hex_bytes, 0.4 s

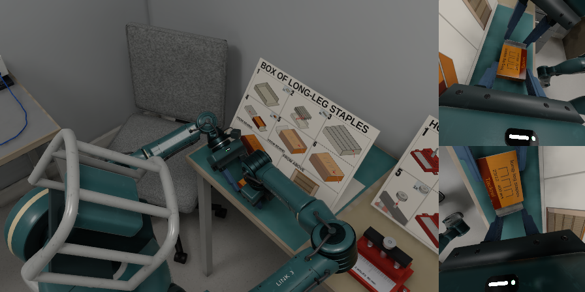R 130 1054 773, 18 96 20, 73 -27 63, 39. L 74 1059 840, 54 56 -63, -75 -1 -66, 56. Base. Camera 1076, 0 73 68, 100 0 0

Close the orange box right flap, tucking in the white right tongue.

83F8027A86768087DFA4B8008008008008008008E6800800800
